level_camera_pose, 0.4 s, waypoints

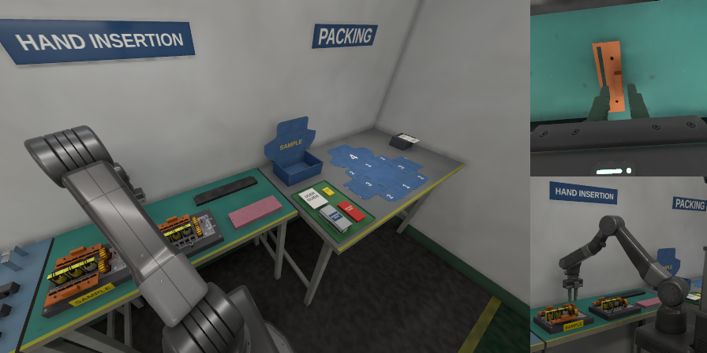R -562 649 550, 0 100 0, 86 0 51, 26. Base. Camera 701, 0 62 78, 100 0 0
R359662388500600500586500551026 B500500500

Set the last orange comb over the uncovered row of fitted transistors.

R359670387500600500586500551026
